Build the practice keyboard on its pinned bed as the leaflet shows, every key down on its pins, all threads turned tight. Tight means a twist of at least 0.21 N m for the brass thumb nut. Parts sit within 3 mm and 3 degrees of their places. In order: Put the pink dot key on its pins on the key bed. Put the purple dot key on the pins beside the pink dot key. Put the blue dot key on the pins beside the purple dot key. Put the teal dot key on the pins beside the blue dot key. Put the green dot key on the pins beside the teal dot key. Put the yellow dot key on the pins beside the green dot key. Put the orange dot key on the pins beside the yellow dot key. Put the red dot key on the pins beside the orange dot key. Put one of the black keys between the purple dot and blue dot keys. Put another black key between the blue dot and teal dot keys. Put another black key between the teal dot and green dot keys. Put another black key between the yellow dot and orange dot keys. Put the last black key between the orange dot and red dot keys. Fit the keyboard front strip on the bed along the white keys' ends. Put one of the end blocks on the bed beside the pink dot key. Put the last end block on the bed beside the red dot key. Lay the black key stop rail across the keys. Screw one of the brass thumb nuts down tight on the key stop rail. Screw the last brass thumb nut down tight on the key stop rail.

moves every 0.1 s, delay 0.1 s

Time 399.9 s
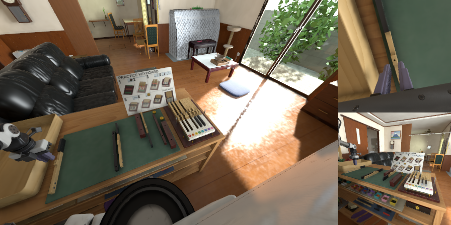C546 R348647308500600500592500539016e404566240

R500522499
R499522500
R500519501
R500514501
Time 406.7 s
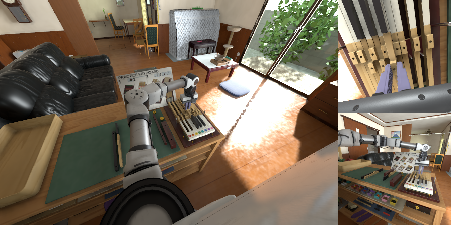C546 R533645398499600500407499464011e469574334

R500506500
R500505500
R500505500
R500505500
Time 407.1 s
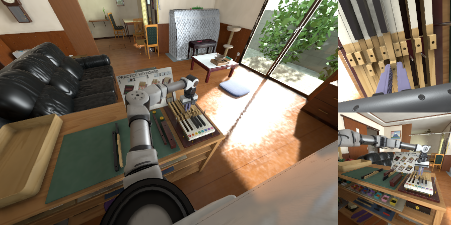C546 R533647398499600500407499464011e470575335

R500506500
R500505500
R500505500
R500505500
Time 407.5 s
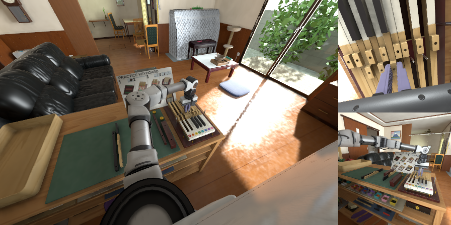C546 R533650398499600500407499464011e470576335

R500505500
hold
hold
hold
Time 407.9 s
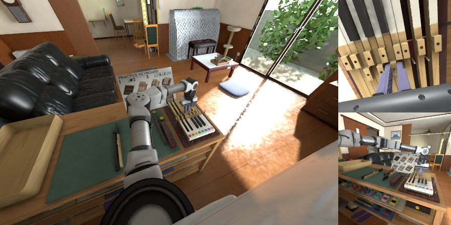C546 R533651398499600500407499464011e470576335

hold
R500500500500500500510
R500500500500500500505
hold
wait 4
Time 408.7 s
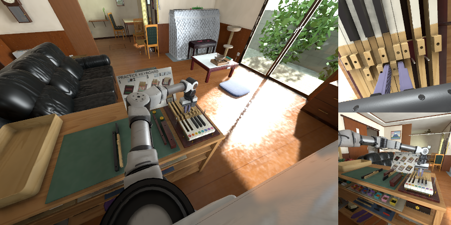C546 R533651398499600500407499464016e470576335

hold
R499491500
R498482499500500500506
R492477494
R484479487
R470484476
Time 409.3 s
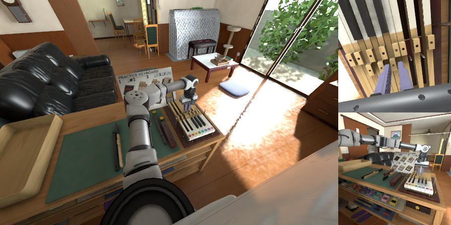C546 R530643396499600500407500464022e465572333

R458487467
R449492461
R447494459
R446498457
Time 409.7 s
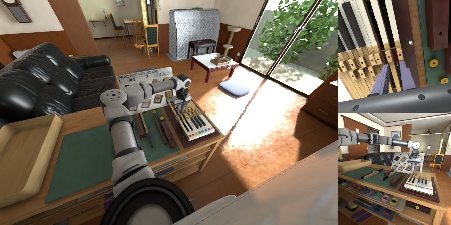C546 R514640384500600501407500464022e443567322

R446499457
R445501457
R446502458
R447505458
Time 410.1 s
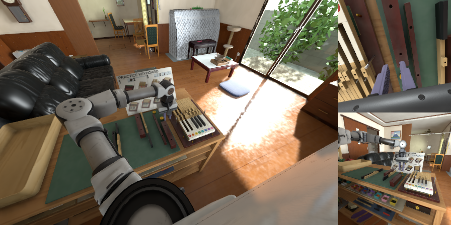C546 R492639366500600501407500464022e424564303

R450506460
R457509466
R466512473
R478514483
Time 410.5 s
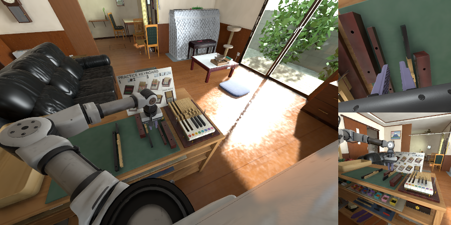C546 R473642352500600501407500464022e412564284

R488514491
R496509497
R499504499
hold
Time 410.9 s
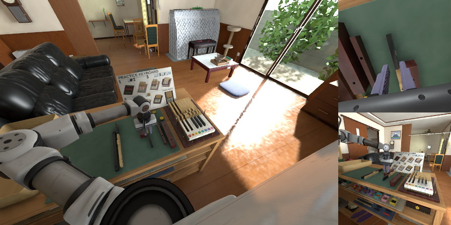C546 R469646348500600500407500464022e411566281

hold
R500508500500499500500
R500516500
R500522500500499500500
R499521500
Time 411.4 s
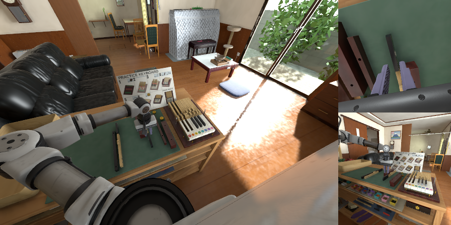C546 R469650348500600500407500463022e411568282

R500518500
R500513501
R500507500
R500503500
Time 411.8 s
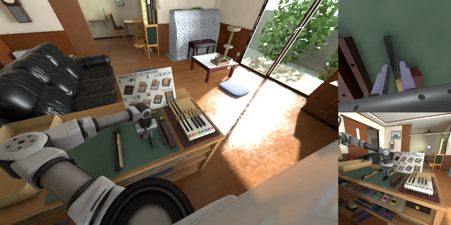C546 R468657348500600500407500463022e411571283

hold
hold
hold
R500500500500500500478
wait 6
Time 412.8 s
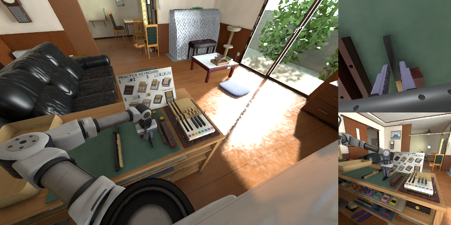C546 R469658348500600500407500463018e411572283

hold
hold
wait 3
R500489500
R500476500
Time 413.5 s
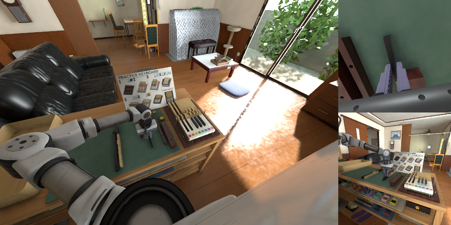C546 R469656348500600500407500463010e411571283

R501463500
R503458501
R511459504
R521464508
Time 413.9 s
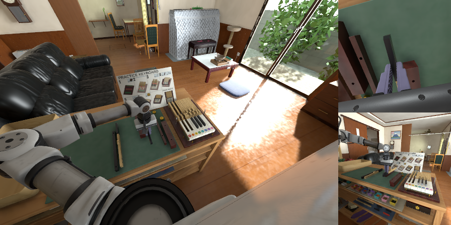C546 R469643348500600500407500463010e412562282

R537472514
R550478519500501500500
R560486523
R563492525501501500500
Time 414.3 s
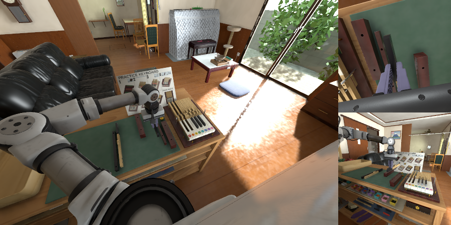C546 R485632354500600500407500463010e421558297

R564497525501501500500
R564501525
R563505524
R560509523501501500500
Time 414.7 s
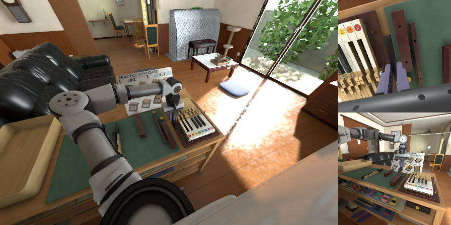C546 R515631366499600499407499464010e439559317

R551515520
R539520515
R523521510501500499500
R510519505
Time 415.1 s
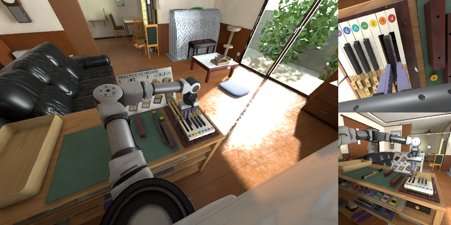C546 R531637371499600500406499465010e454564327

R502511502
hold
hold
hold
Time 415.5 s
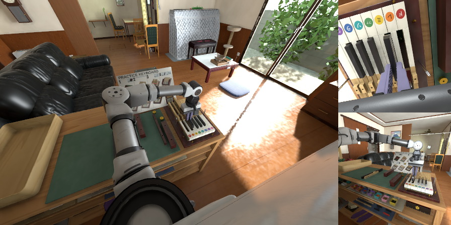C546 R532641372500600500406500465010e454566328

hold
R500501500496500499500
R501501499490499496500
R501503500489498495500
R501504500
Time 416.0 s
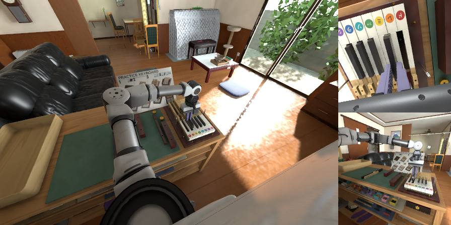C546 R532642372503600492407500464010e454569328

R501506499
R500506499
R500506500498500500500
R500506500
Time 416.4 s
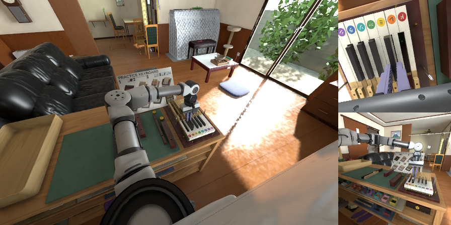C546 R532644372504599490407500464010e455570329

R500506500
R500506499
R500506500
R500506500
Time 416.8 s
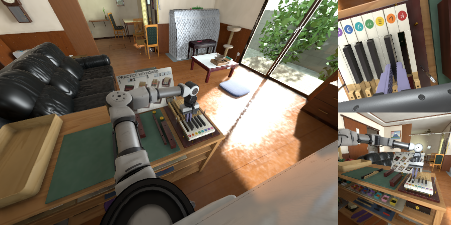C546 R532646372504599489407500464010e455572329

R500506500
R500505500
R500505500
R500505501
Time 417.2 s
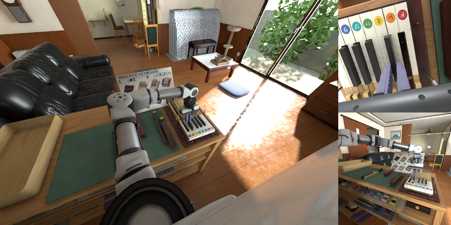C546 R532649372504599488407500464010e455573329

R500505501
R500505500
R500506500
R500506500
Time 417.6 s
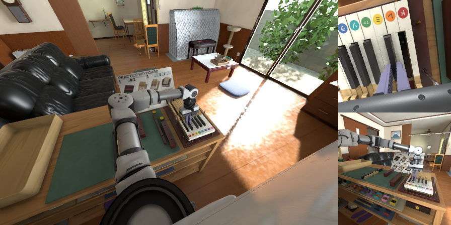C546 R532651372504599488407500464010e456574329

R500505500
hold
hold
R500500500500500500500
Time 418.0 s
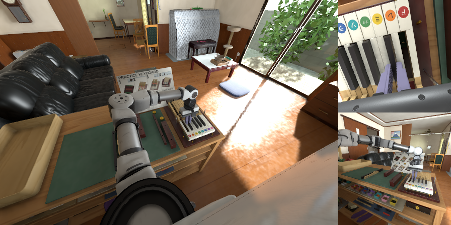C546 R532651372504599489407500464010e456574330

hold
hold
hold
hold
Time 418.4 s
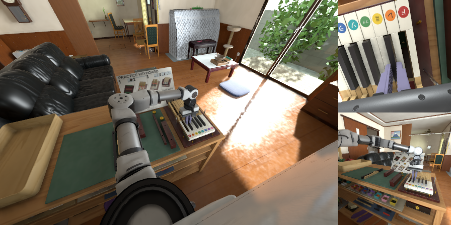C546 R532651372504599489407500464010e456574329

hold
R499501500499500500510
R499501500499500500505
hold
R500501500
hold
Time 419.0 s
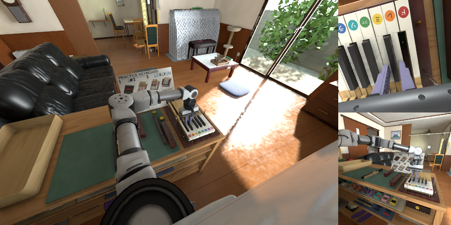C546 R532651372504599488407500464020e456574329

hold
R500500500
hold
hold
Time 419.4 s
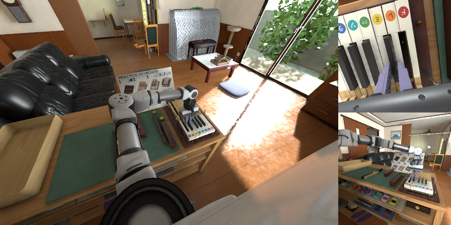C546 R532651372504599488407499464015e456574329

R500490500
R499480500500500500503
R493473499
R484475498
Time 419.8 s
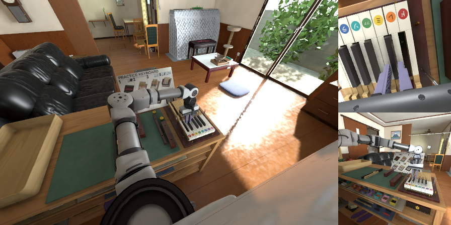C546 R531645372504599488407500464015e454571329

R466481498501500500500
R450487498
R438493497501500501500
R434497496501500501500
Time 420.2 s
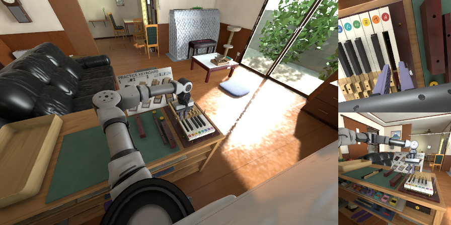C546 R513639371504599490407500463018e441567320

R432500496502500501500
R432500496502500501500
R432500496502501501500
R432500496502501501500
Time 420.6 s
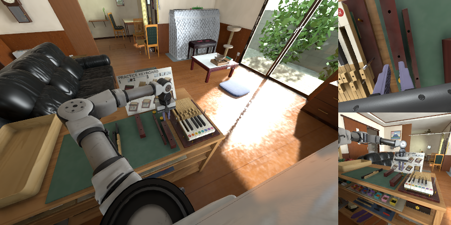C546 R486638369503600493407500464018e425566305

R432501496502500501500
R432501497502500502500
R432500497
R432500497502500501500
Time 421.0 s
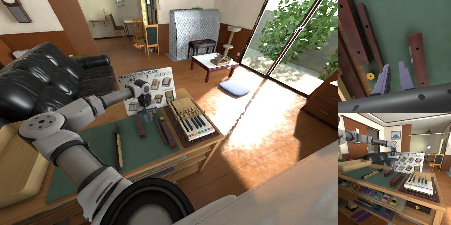C546 R458639368502600495407500464018e416566291

R432501496502500501500
R432502496502500501500
R434504497502500501500
R437507497502500501500
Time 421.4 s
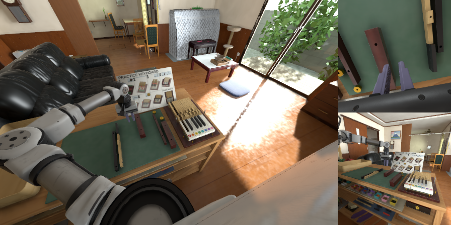C546 R434639367501600498407500464018e410567280

R446510497
R457513498501500501500
R474515500
R486515500
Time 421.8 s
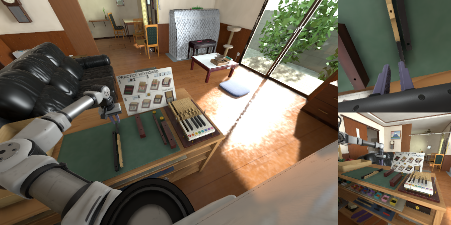C546 R412644366500600499407500464018e408571276

R496510500
hold
hold
R500499500
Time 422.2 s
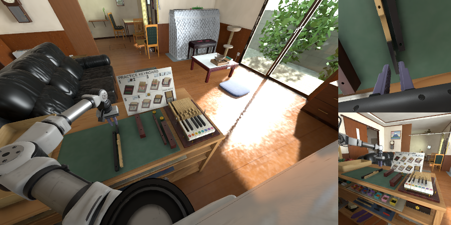C546 R411647366500600499406500465018e408572276

hold
R500504500
R500512500500499500500
R500519500500498500500
R500522500
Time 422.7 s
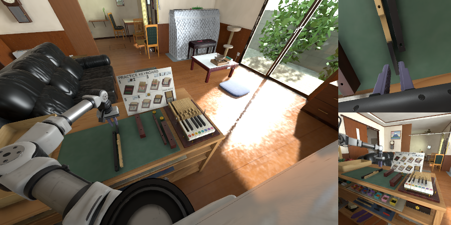C546 R411650366500600499407500464018e408574277

R500520500
R500516501
R500510501
hold
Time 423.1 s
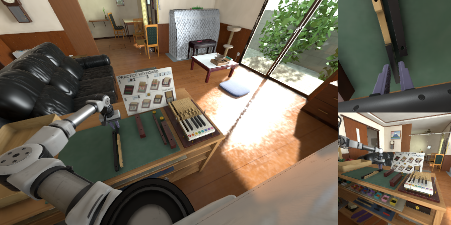C546 R411657366500600499407500463018e409578277

hold
hold
R500500500500500500482
hold
hold
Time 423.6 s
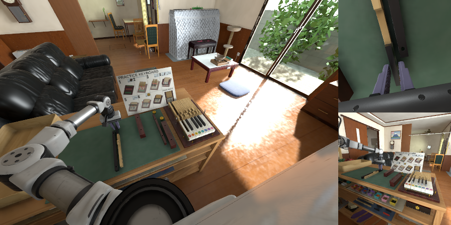C546 R411658366500600499407499463013e409578277

hold
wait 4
R500489499
R501477499500499500500
R503462499500494500500
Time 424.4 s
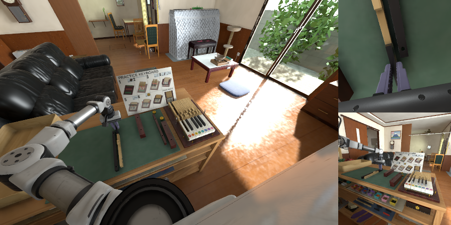C546 R411654365500600500407499463010e408575277

R508455500500487500500
R519454500500479500500
R531460500500474500500
R540469499499470500500
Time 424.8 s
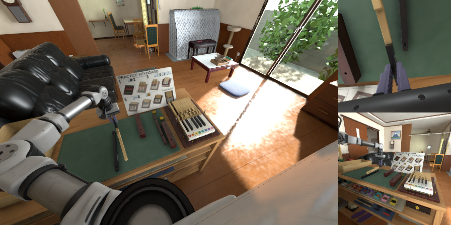C546 R417638366499600500417500444010e409565276

R545477499499468499500
R547485499500467499500
R547490499500466500500
R546494499500466500500
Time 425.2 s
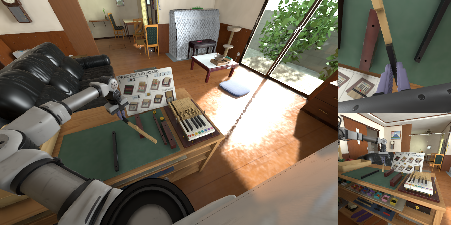C546 R434629365499600501450500413010e411558279

R544497500500467499500
R543499500500467499500
R542499499500466499500
R542499499500466500500
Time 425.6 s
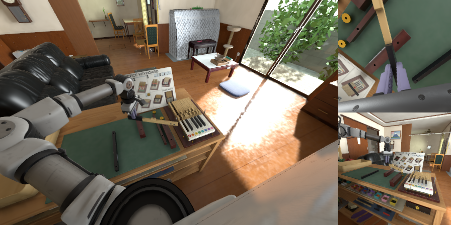C546 R452628365499600500496500400010e415553285

R542500499500467500500
R541500500500467499500
R541500500500466499500
R541499499500466499500e512501520
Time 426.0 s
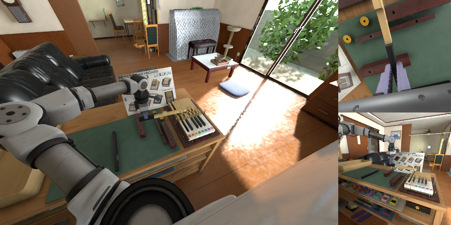C546 R471628365499600500547501412010e421549292

R542499499500467500500e511507521
R542500500500467499500e513505521
R542500500501467499500
R544500500501467499500
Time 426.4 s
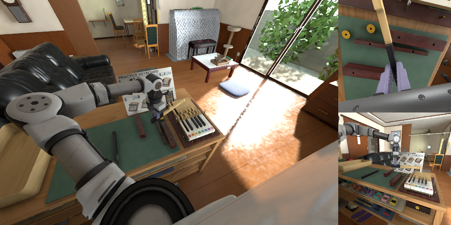C546 R488628365499600500582500443010e427550301

R545501499500466499500e519507525
R547503500500466499500e520512527
R548506500501466499500e525507527
R551508500501467500500e532499528
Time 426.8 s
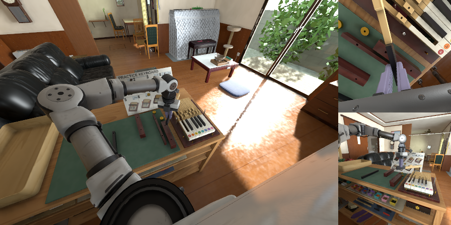C546 R507629365500600500599500487010e436552312

R551512499501468500500
R544518500500472499500
R533523500500478499500
R519523500501485499500
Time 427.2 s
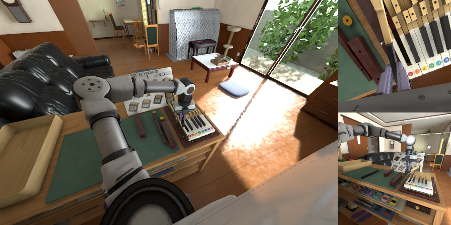C546 R524635364500600499597500523010e448553322

R509518500501490500500
R502510500
hold
hold
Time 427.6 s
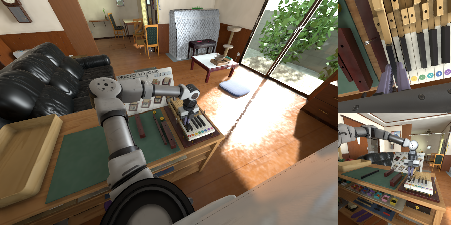C546 R527641364500600500594500535010e451555324

R500500500
hold
R500501500500499501500
R500501501501498501500
R500503501
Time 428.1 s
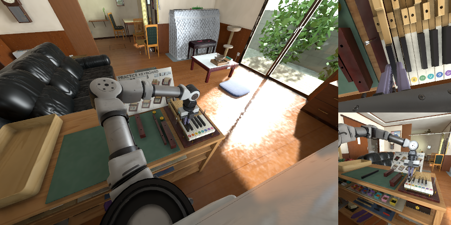C546 R527642364499600500593500536010e451555324

R500504500
R500505500
R500505500
R500506500
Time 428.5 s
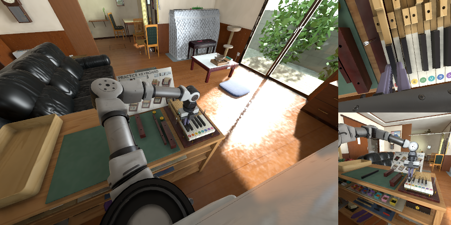C546 R527644365499600500593500536010e451556324

R500506500
R500505501
R500505500
R500505500500499500500
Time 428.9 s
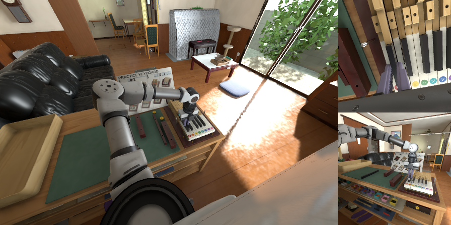C546 R527646365499600501593500536010e451557325

R500506500
R500506500
R500506500
R500505500
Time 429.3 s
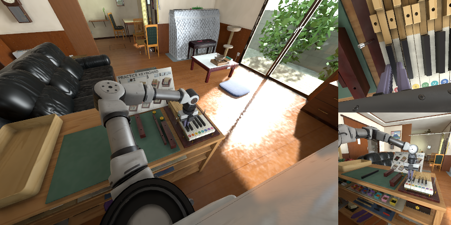C546 R528649365499600501593500537010e452559325

R500505500
R500505500
R500505500
R500504500
